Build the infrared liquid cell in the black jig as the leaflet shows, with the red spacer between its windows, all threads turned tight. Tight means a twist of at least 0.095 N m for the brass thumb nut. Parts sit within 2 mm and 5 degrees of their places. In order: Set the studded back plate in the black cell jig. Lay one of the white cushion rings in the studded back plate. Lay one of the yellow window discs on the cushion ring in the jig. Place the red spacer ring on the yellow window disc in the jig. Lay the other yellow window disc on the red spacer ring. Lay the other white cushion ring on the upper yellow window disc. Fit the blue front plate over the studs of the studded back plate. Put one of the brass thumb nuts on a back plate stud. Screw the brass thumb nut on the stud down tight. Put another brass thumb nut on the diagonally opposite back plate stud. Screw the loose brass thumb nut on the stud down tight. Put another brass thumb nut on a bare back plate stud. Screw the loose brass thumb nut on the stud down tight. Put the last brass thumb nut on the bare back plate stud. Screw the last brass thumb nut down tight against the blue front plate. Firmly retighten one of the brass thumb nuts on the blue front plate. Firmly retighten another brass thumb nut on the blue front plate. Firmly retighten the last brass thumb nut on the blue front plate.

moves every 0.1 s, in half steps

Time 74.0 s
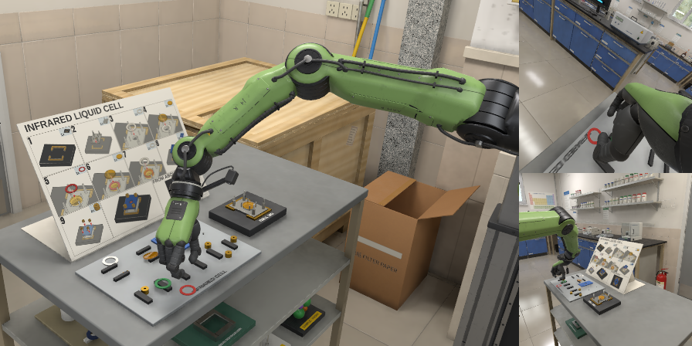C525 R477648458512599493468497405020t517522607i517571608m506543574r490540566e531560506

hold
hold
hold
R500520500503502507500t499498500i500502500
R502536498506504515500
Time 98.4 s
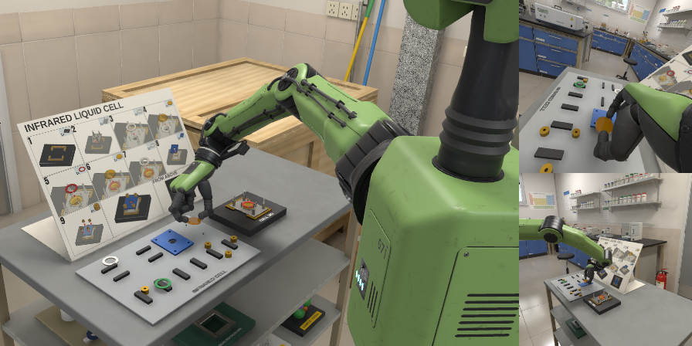C525 R477649506511595469423488437015t517525607i517567608m506544568r490541560e528568495

R566484566512468514500t500503498i501495498m500500498r500501498
R566484566514470513500m500500497r500501498
R566486566516472513500m500500497r500501498
R566486566518472513500r500501498
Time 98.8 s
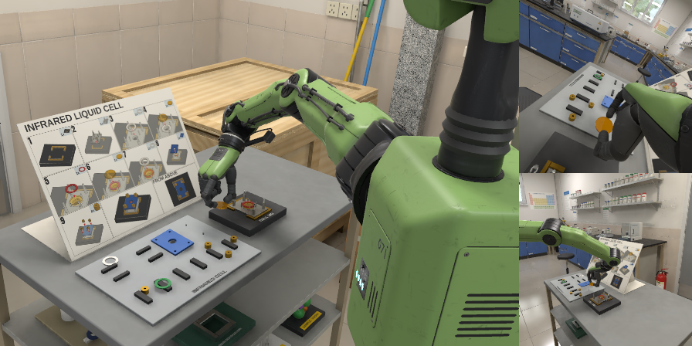C525 R491646521505598481440488421015t518526606i517567608m506544564r490543557e530570496

R566488564520474515500m500501498
R563492561521478518500
R556502554521484518500
R546516542521490518500
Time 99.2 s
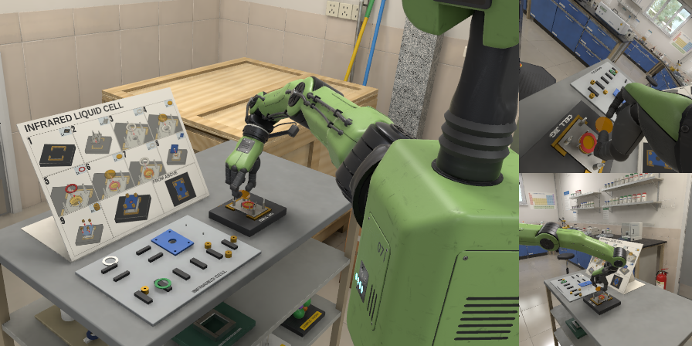C525 R503645534494600496453493412015t518526606i517567608m506545563r490543556e534574496

R528526525516496511500
R510530510510500504500t499501499i500497498m500499501r500499501
R502520502504500501500t499500499m500499503r500499502
R498506502502500500500i500497499m500499504r500499503
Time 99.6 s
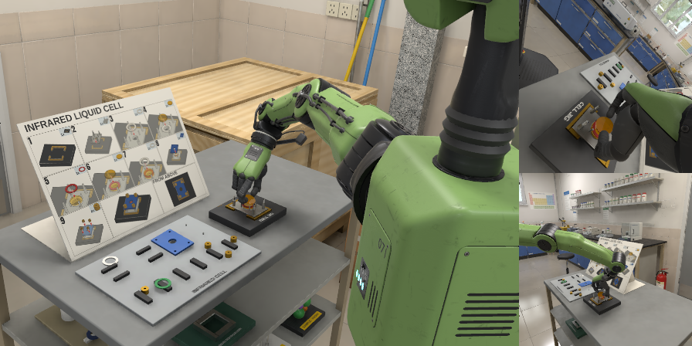C525 R505650536490599503454497411015t517525606i517567608m506544565r490542558e538575497

hold
hold
R500506502502500500500
R500514502504500501500
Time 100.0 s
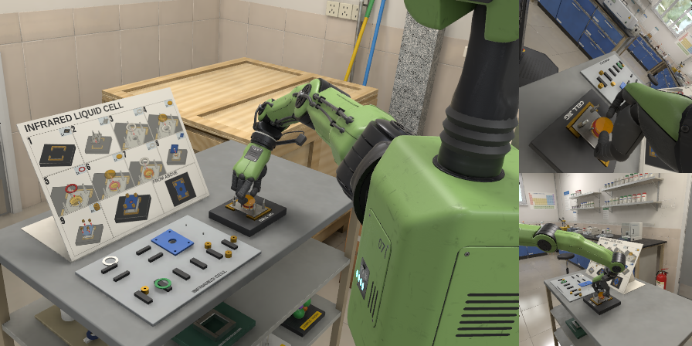C525 R505651537489599504453498412015t517525606i517567608m506544567r490542559e538575497

R500518500504500501500
R500514500
R500508500502500500500
hold
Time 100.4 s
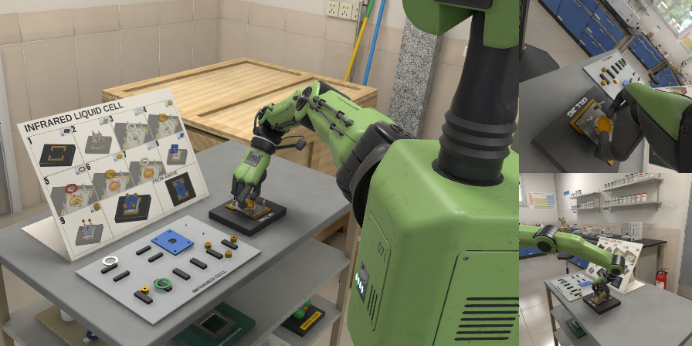C525 R505653537489599505453500411015t517525606i517567608m506544567r490542559e538576497

hold
hold
Rt500501500m500500501r500499501
Ri500499500r500500501
Rt500499500i500501500m500500499r500501500
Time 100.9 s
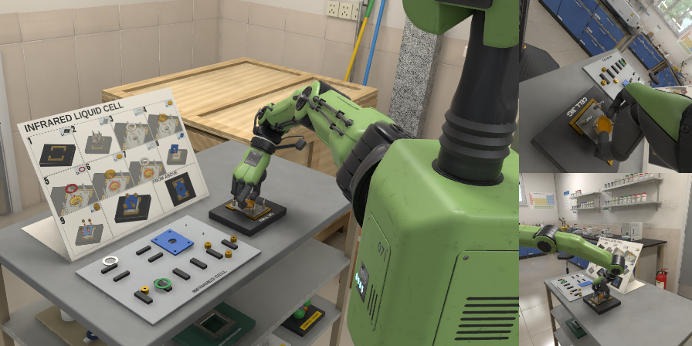C525 R505653537489599505453500411015t517525607i517567608m506544568r490542560e538576497

Rt500497500i500502500m500500499r500501499
Ri500503500
Rt500499500i500504500m500500502r500499501
Rm500499505r500498504
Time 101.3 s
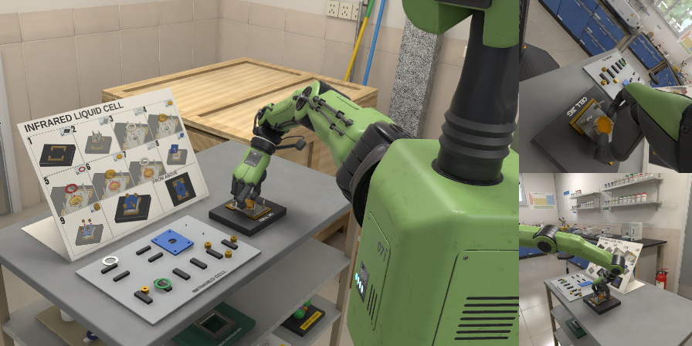C525 R505653537489599505453500411020t517522606i517570608m506544568r490542560e538576497

Rm500500506r500499505
Rm500500505r500499504
Rr500499503
hold
R500496500m500500501r500500501
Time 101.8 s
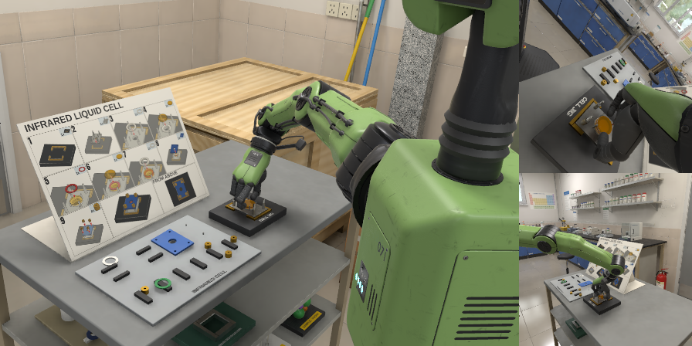C525 R505653537489599505453500411020t517523606i517571608m506544573r490540565e538576497

R500476498496500499500
R495454495490498498500
R477444480485498495500
R455448464479496492500
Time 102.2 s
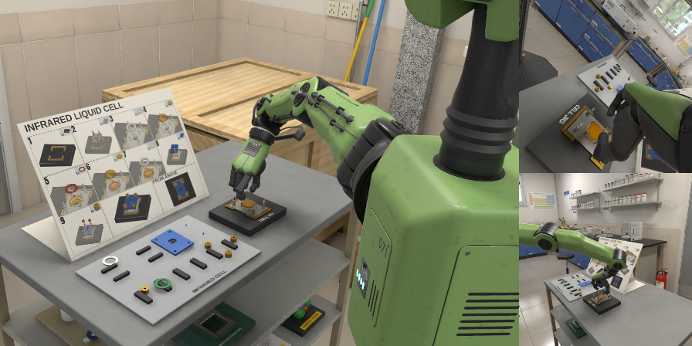C525 R503646535491600499454495411020t517523606i517571608m506544574r490540566e536574497

R435460451479500492500
R427474441479504494500
R426482437478508498500
R427488437480510501500
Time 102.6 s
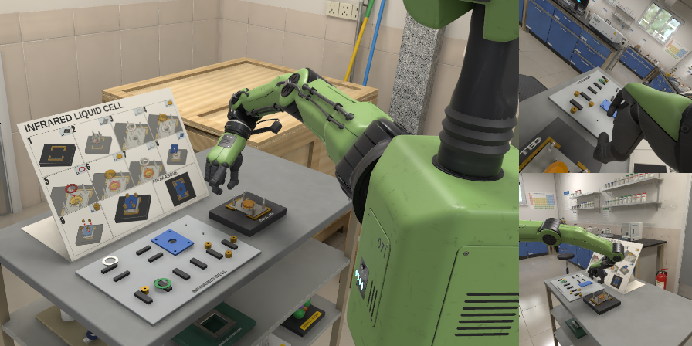C525 R489639523494599484452483414020t517523606i517571608m506544574r490540566e530570496

R425490439482512501500
R423490438484514501500
R423490438486514502500
R423488438488514500500
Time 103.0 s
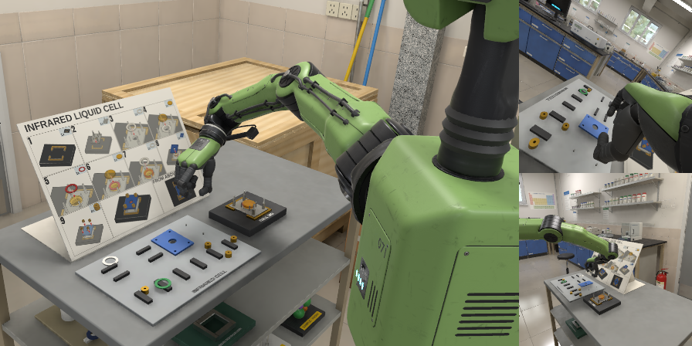C525 R473637510493596473444474421020t517523606i517571608m506544574r490540566e528567495

R423488438492516501500
R423490438494516499500
R424490436498518500500
R424490436502518498500
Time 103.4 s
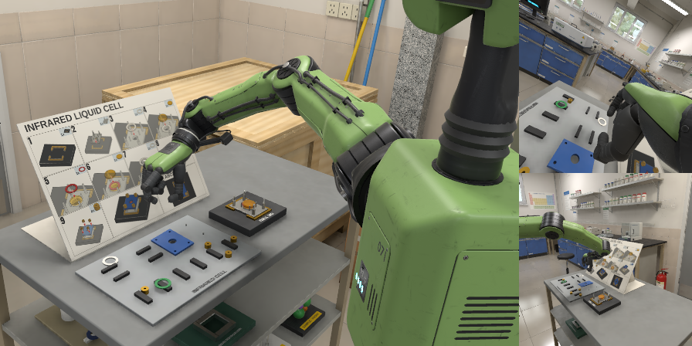C525 R457635496491595470436471429020t517523606i517571608m506544574r490540566e526563495

R423486438511516496500
R427488439517512493500
R434490444522508490500
R443492454524506490500
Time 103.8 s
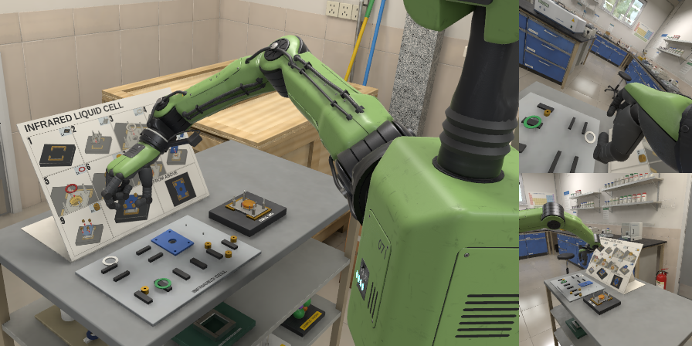C525 R442632484494598481428483433020t517523606i517571608m506544574r490540566e518553491

R455496464519504493500
R470496475513504496500
R484498487506502499500
hold
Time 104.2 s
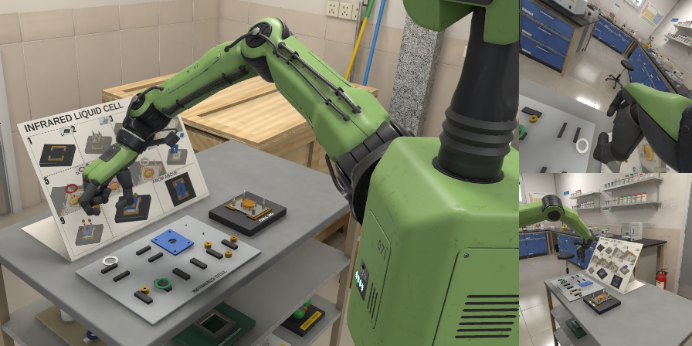C525 R435631479498600492426493433020t517523606i517571608m506544574r490540566e510546486

hold
R500500500500500500500
hold
R500510498e500512500
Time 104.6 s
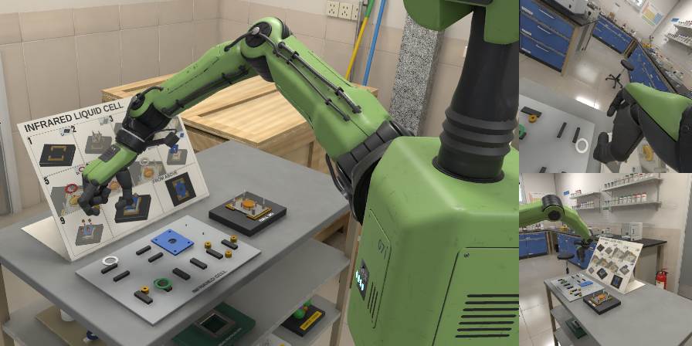C525 R435631479498600492426493433020t517523606i517571608m506544574r490540566e510546486

R500526500e500528500
R500542500e500542500
R498552500e500546500
R498554500e500548500
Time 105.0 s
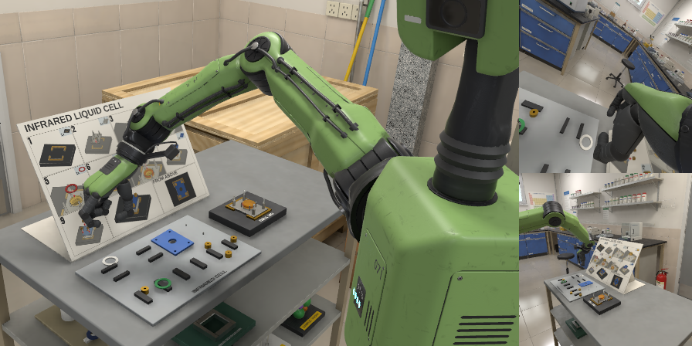C525 R435639479498600492426493433020t517523606i517571608m506544574r490540566e510554486

R498550500e500546500
R500540500e500544500
R498526500e500534500
hold
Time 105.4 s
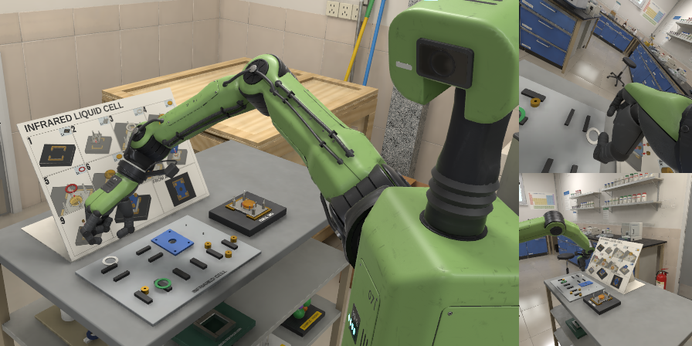C525 R435648479498600492426493433020t517523606i517571608m506544574r490540566e510563486

hold
R502498498
hold
hold
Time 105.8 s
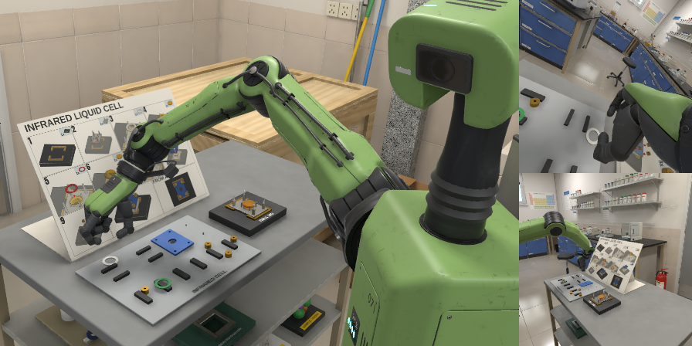C525 R435648479498600492426493433020t517523606i517571608m506544574r490540566e510563486

R500518500506502501500t500498500i499502500
R500536498511502504500
R501542496513502504500
R500538498512504502500
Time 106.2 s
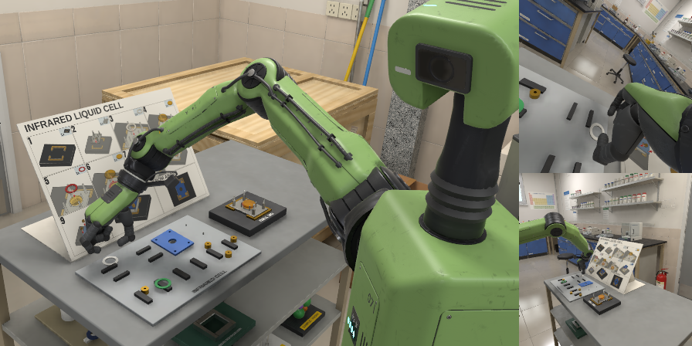C525 R435654479496600498425496434022t517521606i516573608m506544574r490540566e510564486

R500532500512504502500
R500526498510504502500
R500520498508502501500
R500516498508502501500
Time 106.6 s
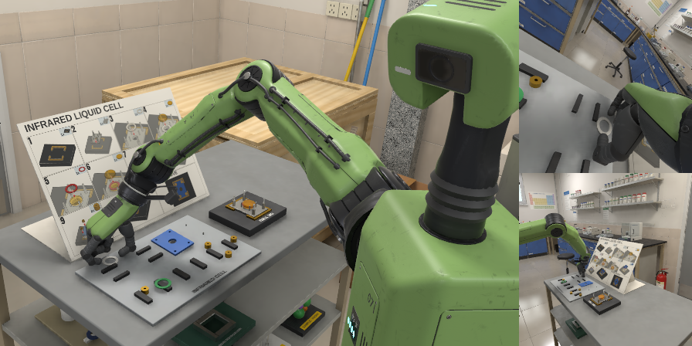C525 R435660479495600505424500435023t517521606i516573608m506544574r490540566e508565485

hold
hold
R502502500
hold
Rt500504500i500496501
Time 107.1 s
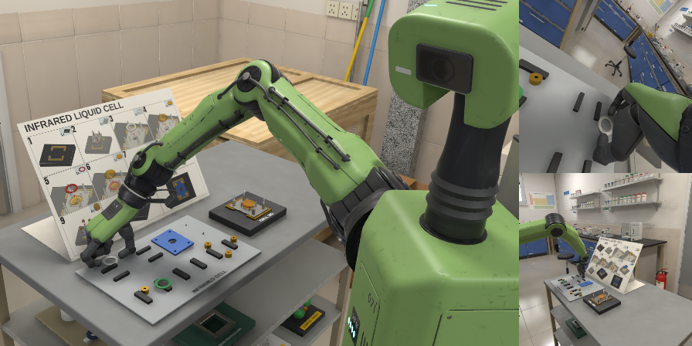C525 R435661479495600507423501436022t517521606i517573607m506544574r490540566e508565485

Rt500505500
Ri500495501
Ri500495500
Rt500502500i500495500
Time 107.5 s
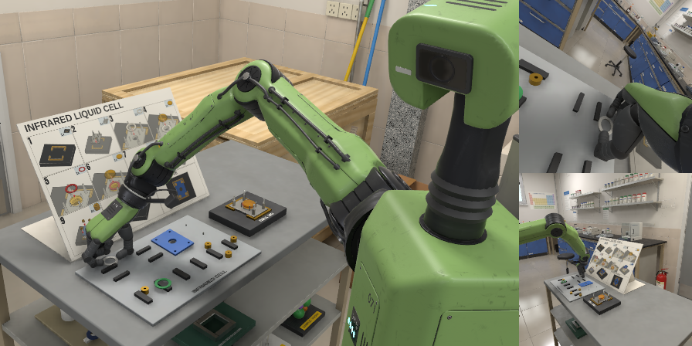C525 R435661479495600507423501436015t517525607i517567607m506544574r490540566e508565485

Rt501500500i500498500
Rt500500499m500500499
Rt500502498i500497498m500500497r500500497
Rt500503499
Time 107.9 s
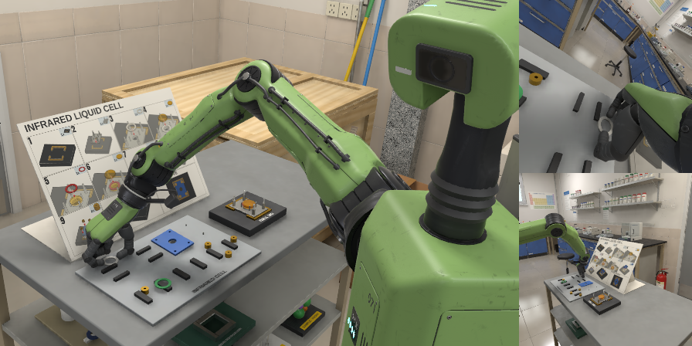C525 R435661479495600507423501436015t517525606i517567607m506544572r490540564e508565485

Rt500504499i501495499m500500497r500500497
Rm500500497r500500497
Rm500500497
Rm500500497r500500497
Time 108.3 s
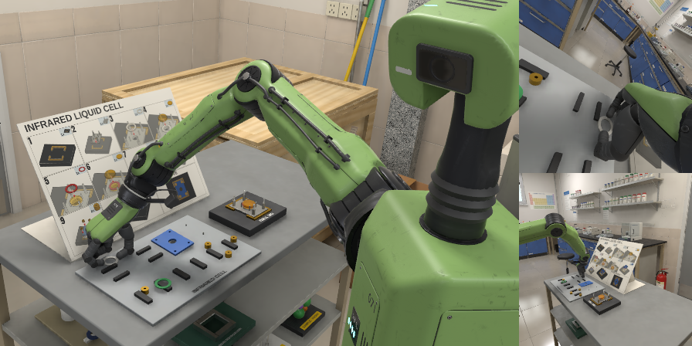C525 R435661479495600507423501436015t517526607i518567607m506544569r490540561e508565485

Rm500500497r500501497
hold
Rm500500497r500501497
hold
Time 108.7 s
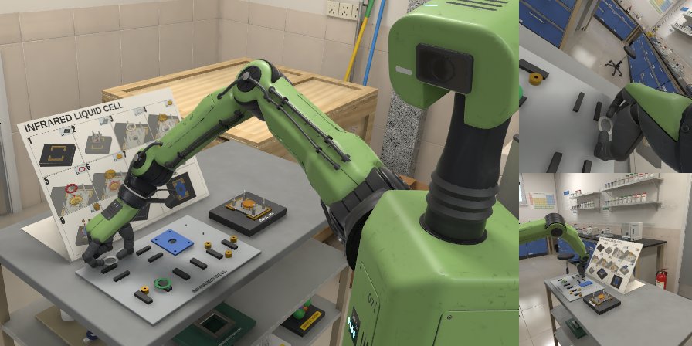C525 R435661479495600507423501436015t517526607i518567607m506544565r490542557e508565485

hold
R502494500m500501498r500501499e502492502
R502478500e502476502
R502460500e502462502
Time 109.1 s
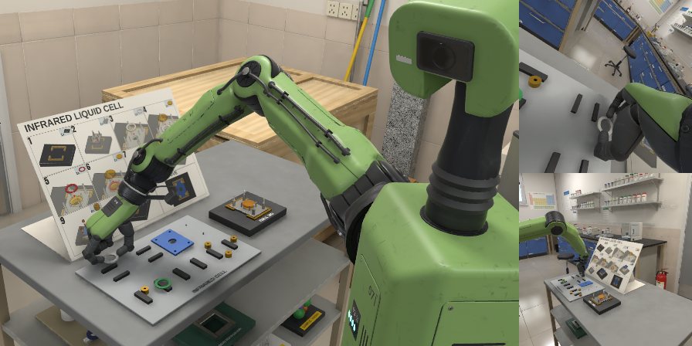C525 R435658479495600507423501436015t517525607i518567608m506545563r490543556e508563485

R502448498e502454500
R500440498e502452500
R500444500e502454500
R502450500e502454500
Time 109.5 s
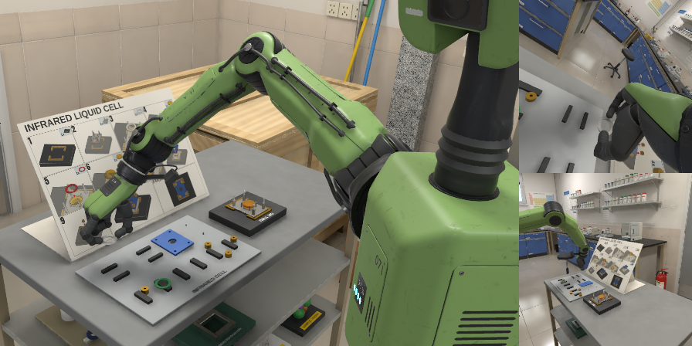C525 R434646479495600506424500436015t517525607i518567608m506545563r490543556e508553485

R504452501e502456500
R504456499e502456500
R502466498e500460500
R502482498e500476500
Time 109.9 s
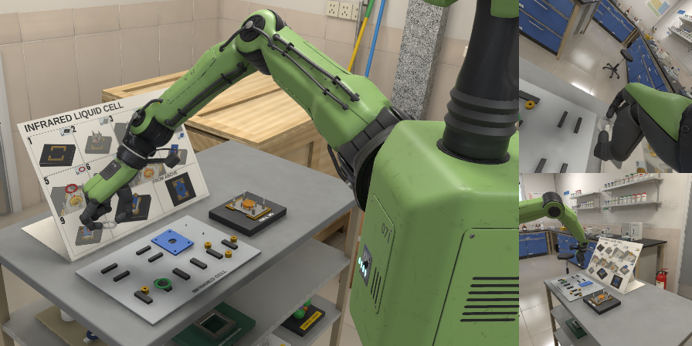C525 R435638479495600507423501436015t517525607i518567608m506545563r490543556e508543485

hold
hold
hold
hold
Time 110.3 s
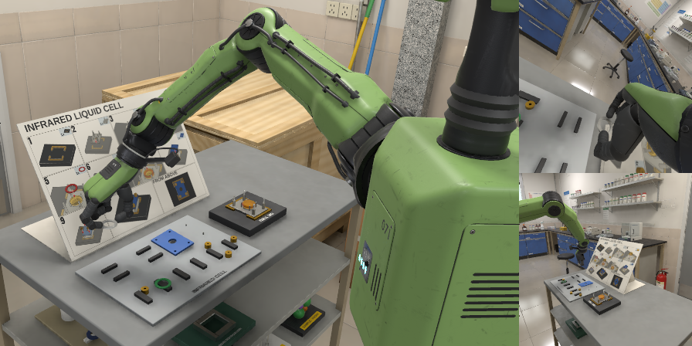C525 R435638479495600507423501436015t517525607i518567608m506545563r490543556e508542485

R518498515489500504500
R539500533477500506500
R556504550468500507500
R565506558466498507500
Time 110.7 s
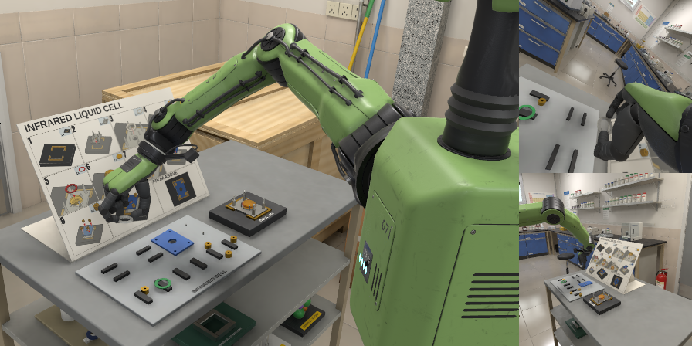C525 R443639486491599490424487437015t517525607i518567608m506545563r490543556e518550491

R573506563471494503500
R578504564480488499500
R582504567489484494500
R584506567495484493500
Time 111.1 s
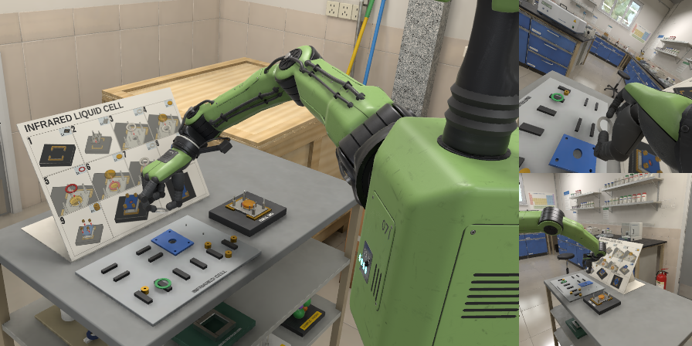C525 R460640499493597477429478433015t517526607i518567608m506545563r490543556e527559495

R582506567501484492500
R582504567505484493500
R580502566509486493500
R580504566512488492500
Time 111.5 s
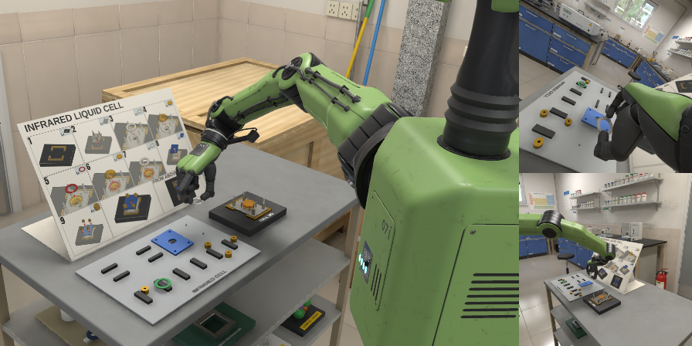C525 R478641514498598480435483425015t517526607i518567608m506545563r490543556e529563496

R580504566513490492500
R580504564515490494500
R580506564516494499500
R579510562516498501500
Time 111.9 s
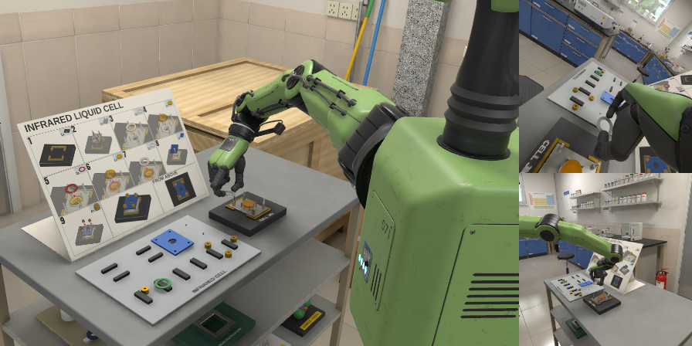C525 R495642528501599490439492421015t517526607i518567608m506545563r490543556e533566496

R570516554515502505500
R555522544515506509500
R534528528513506508500
R516530515511504504500
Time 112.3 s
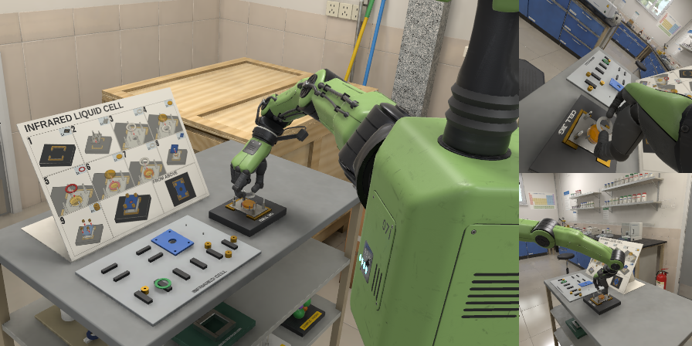C525 R505647536495600499437496423015t517526607i518567608m506545563r490543556e539570497

R503520505
R500508500
hold
hold
R500506500502500500500
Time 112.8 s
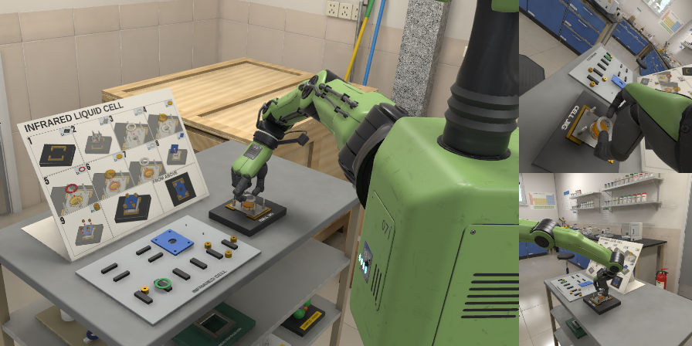C525 R505649537495600501436498423015t517526607i518567608m506545563r490543556e540571497

R500512500504500501500
R500516500504500501500
R500514500504500501500
R500508500
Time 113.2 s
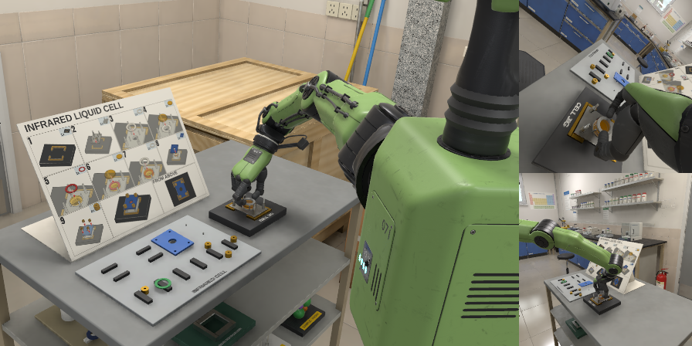C525 R505652537495600504436500423015t517526607i518567608m506545563r490543556e541571497

hold
hold
Rt500502499i500497499
Rt501500500i500499500
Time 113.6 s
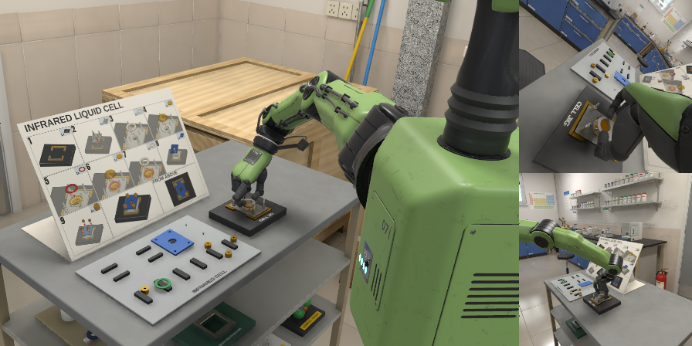C525 R505652537495600504436500423015t517525607i517567608m506545563r490543556e541571497

Rt500498500i500502500
Rt499497501i500503500
Rt499497500i500504500
Rm500499505r500499504
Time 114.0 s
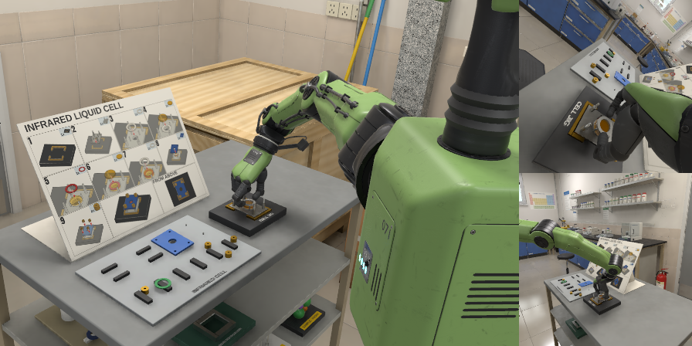C525 R505652537495600504436500423020t517523607i517570608m506545563r490543556e541571497

Rt500500499m500498507r500499505
Ri499501500m500498508r500499506
Rm500500506r500499506
Rm500501504r500499505
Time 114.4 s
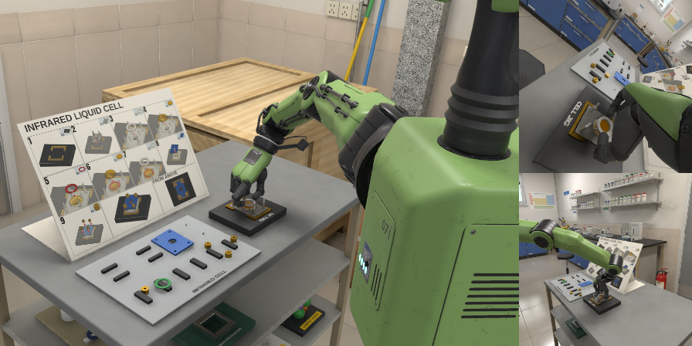C525 R505652537495600504436500423019t517523606i517571608m506543572r490541564e541571497

hold
Rm500500502
hold
R500488500496500499500
R498466500492498499500
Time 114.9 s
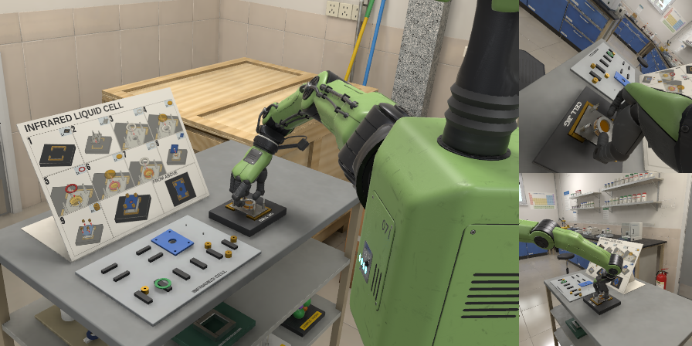C525 R505652537495600503436499423020t517523606i517571608m506543574r490540566e541571497

R484454487489494494500
R459458465486488487500
R438474445484490485500
R428490435483496491500
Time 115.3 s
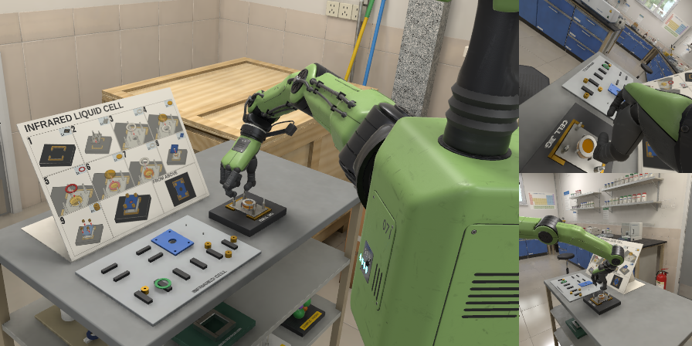C525 R498644530502600494441496420020t517523606i517571608m506543574r490540566e534567496

R426502433486502498500
R426506433488506500500
R426508433492506501500
R426508433496506499500
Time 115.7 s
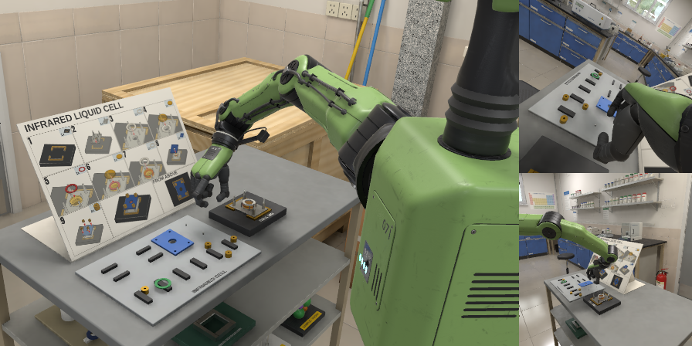C525 R482645516504599485439490422020t517523606i517571608m506543574r490540566e528563495

R431506438501502496500
R440506447506500491500
R452506457508498491500
R465504468507498493500
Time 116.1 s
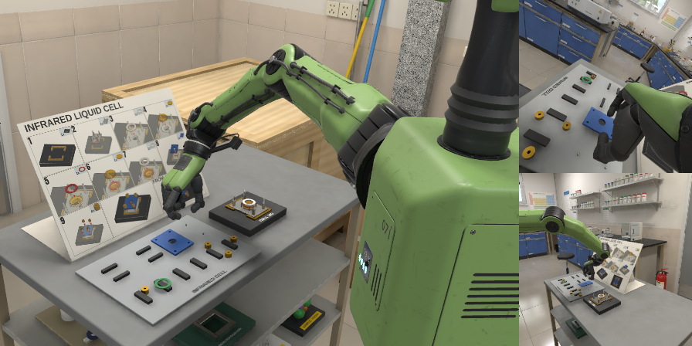C525 R470646504509599488438496422020t517523606i517571608m506543574r490540566e521558493

R479502480505498497500
R491500490
R498500498
hold
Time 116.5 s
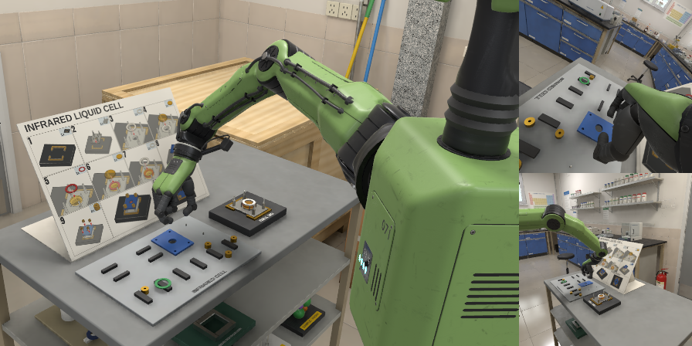C525 R467647502511599490438499421020t517523606i517571608m506543574r490540566e518557492

hold
hold
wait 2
R502500502
hold
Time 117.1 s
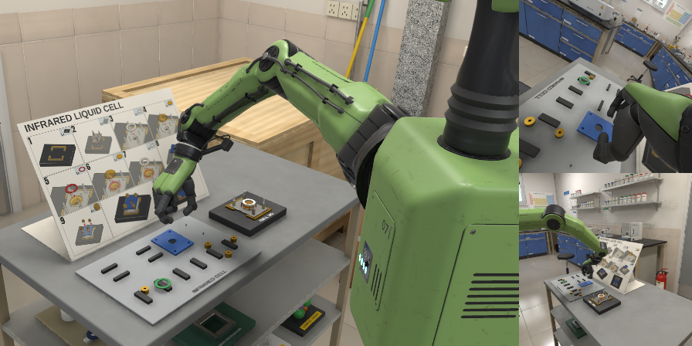C525 R467647502511599490438499421020t517523606i517571608m506543574r490540566e518557492

R500500500
hold
R500502500502500500500t500504500i500495500
R500518500506500501500t501505500i501495500
R500534498510502504500i501495500
R500538498511502504500i500496500
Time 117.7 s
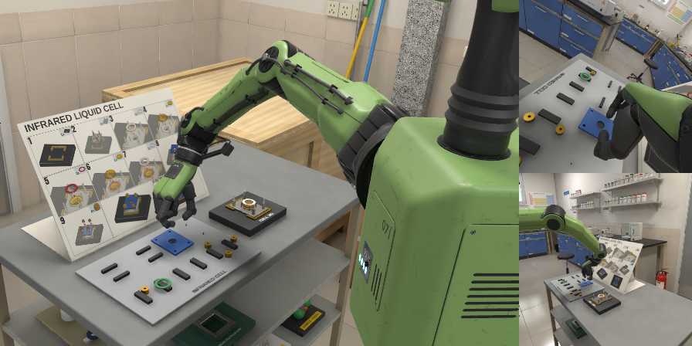C525 R467650502510599494438501422013t518527606i517567608m506543574r490540566e519557492

R500536500513502504500t500501500i500497500
R500532500511502504500t500501500
R500526498510502504500
R500520498508502503500t500501499i501497498m500500499r500500499
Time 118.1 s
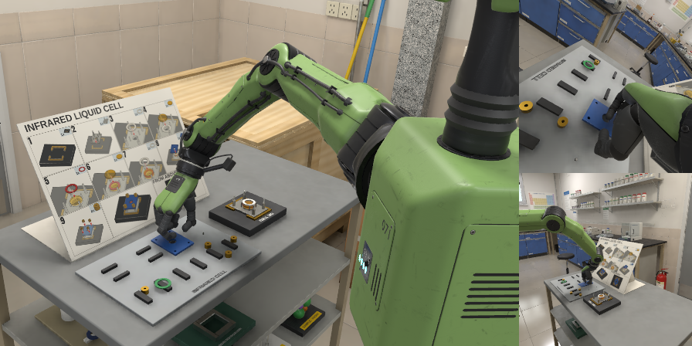C525 R467657502507600502437506423010t518529606i518564608m507543574r490540566e519558492

R500516500508502501500t500502500i500499500m499500500r500500501
R500510500t500501499i500498499m500500499r500499500
Rt500501501i500501501m500500501r500500501
hold
